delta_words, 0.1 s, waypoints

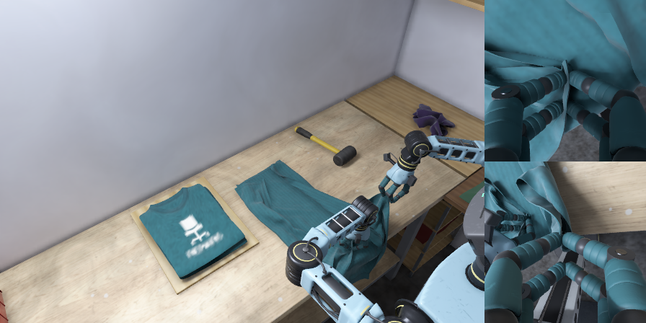R 460 1004 813, -21 97 -14, 89 25 38, 0, tips 18 -9 129, 19 5 128, -19 5 128, -19 -5 128. L 336 1151 721, 1 100 7, 99 0 -14, 0, tips 19 10 128, 19 -6 127, -19 -9 128, -19 7 128. Base. Camera 2049, -3 71 71, 100 5 0

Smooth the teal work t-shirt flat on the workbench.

R right 0 ccw 1 open 1t500519489i500475484m500474482r500526482 L right 2 tipaway 0t500482491i500524485m500526484r500474484 B500500500
